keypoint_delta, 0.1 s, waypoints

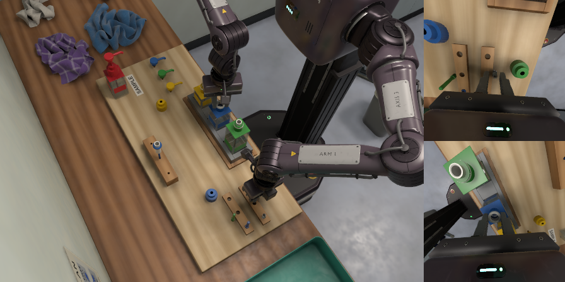R 60 997 675, 0 100 0, -99 0 -14, 27. L 180 1107 414, 0 100 0, 86 0 51, 23. Base. Camera 1168, 3 88 48, 100 -3 0

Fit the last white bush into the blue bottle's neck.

R502501501508500500488499497 L500500500486500492514500508 B500500500
